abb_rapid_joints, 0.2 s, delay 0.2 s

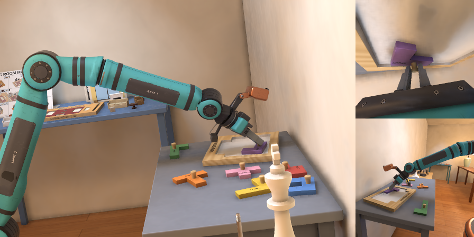R joints -7 22 93 22 23 -29, 982 144 46, 66 23 -71, -33 95 0, 18. Camera 839 -1737 551, -6 98 -20, 99 3 -14
MoveAbsJ [-6.9,21.6,93.3,22.2,22.5,-29.4], vmax, fine, tool0;
g_MoveTo 18.4;

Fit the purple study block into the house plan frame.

MoveAbsJ [-6.9,21.3,92.8,21.5,23.3,-28.6], vmax, fine, tool0;
g_MoveTo 0.0;
